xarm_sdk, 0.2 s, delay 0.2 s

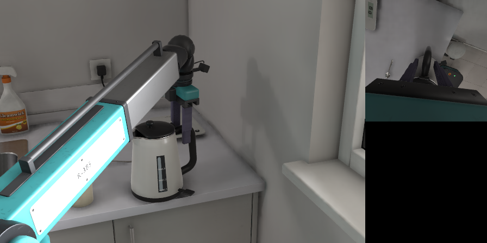R 556 578 160, -1 5 -100, 19 -98 -6, 52. Camera 173 -689 756, 27 88 -38, 95 -30 -2
arm.set_servo_cartesian([556.1, 578.4, 160.5, -176.8, -0.2, 11.1])
arm.set_gripper_position(348)

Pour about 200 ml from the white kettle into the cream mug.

arm.set_servo_cartesian([552.1, 577.7, 112.8, -179.1, 2.9, 11.0])
